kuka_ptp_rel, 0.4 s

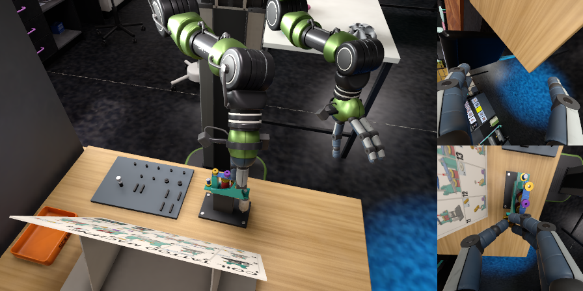R joints -39 28 72 -18 -68 -150, 569 137 1040, -6 -1 -100, -98 -18 6, 1, tips 0 -11 145, 12 6 145, -12 9 146. L joints 29 -16 118 0 -97 0, 413 404 1008, 61 33 -72, -63 -34 -69, 126, tips 0 75 145, 12 -74 147, -12 -74 147. Torso joints 816. Base. Camera 952 165 1533, -68 -13 -72, -20 98 1

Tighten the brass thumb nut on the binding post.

R: PTP_REL {A1 -1.84, A2 8.30, A3 -14.12, A4 -12.38, A5 -22.78, A6 47.24}
R: GRIP(0.0)
R: SET_thumb({thumb_x 0.0, thumb_y -0.8, thumb_z -0.2})
R: SET_index({index_x 0.0, index_y 0.3, index_z -0.1})
R: SET_middle({middle_x 0.0, middle_y -0.5, middle_z -0.9})
L: PTP_REL {A1 0.05, A2 -0.01, A3 0.00, A4 0.01, A5 0.01, A6 -0.04}
